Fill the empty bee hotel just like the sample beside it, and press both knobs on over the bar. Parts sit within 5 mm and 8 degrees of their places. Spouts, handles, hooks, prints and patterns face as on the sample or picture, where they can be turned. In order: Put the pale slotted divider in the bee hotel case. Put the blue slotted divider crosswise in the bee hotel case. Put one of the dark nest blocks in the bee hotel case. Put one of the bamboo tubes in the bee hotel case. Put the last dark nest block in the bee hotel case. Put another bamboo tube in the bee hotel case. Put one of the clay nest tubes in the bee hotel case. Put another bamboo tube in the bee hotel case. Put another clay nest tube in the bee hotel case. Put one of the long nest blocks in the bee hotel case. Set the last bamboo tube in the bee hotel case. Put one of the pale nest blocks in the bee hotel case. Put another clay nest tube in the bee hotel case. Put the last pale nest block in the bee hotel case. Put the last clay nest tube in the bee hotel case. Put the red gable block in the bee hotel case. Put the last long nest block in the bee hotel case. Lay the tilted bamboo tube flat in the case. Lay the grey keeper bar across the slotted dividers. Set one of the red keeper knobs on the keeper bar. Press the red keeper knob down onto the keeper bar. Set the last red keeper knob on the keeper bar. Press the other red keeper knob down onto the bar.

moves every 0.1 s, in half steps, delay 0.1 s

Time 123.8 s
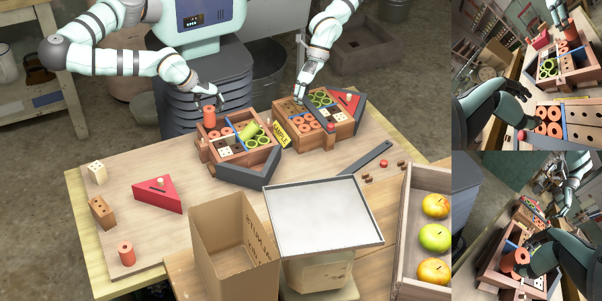C544 R484743540500600500599500512028t512519604i520560605m505559605e389683529 L552737543499600500549500587039t513487605i520435605m505435605e605673621

hold
hold
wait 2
R498498502
R496498502
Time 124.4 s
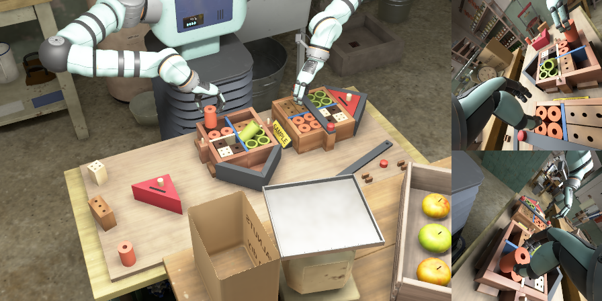C544 R484743540501600500599499512028t512519604i520560605m505559605e390684529 L552737543499600500549500587039t513487605i520435605m505435605e605673621

hold
hold
hold
R496500500
R494504498500500498500
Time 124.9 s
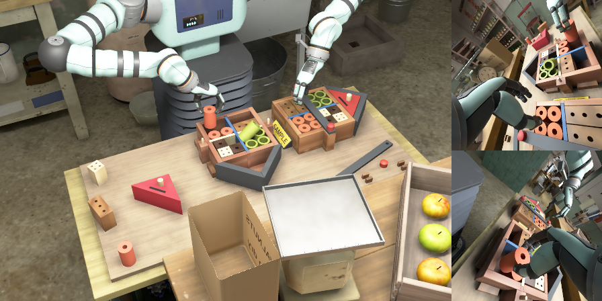C544 R484743540501600500599499512028t512519604i520560605m505559605e390684529 L552737543499600500549500587039t513487605i520435605m505435605e605673621

R496512500
R498520502
R496532504
R496542504t501508499i500495499m500496499
